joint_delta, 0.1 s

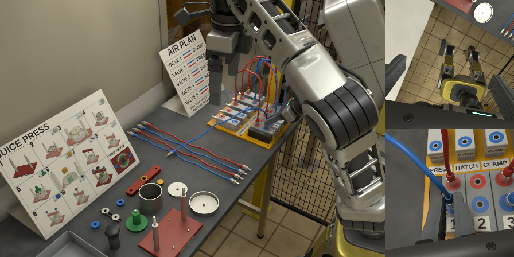R joints 103 117 -135 136 -158 37 -124, 336 -404 86, 72 -6 -69, -10 -100 -1, 11. L joints 162 22 -128 67 149 -115 35, 361 181 564, 0 0 -100, 0 -100 0, 110. Torso joints 467. Base. Camera 183 828 952, 28 -75 -60, -93 -36 0

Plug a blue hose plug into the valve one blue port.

R507496484493486495509489 L499499500499500500500500 B500500500
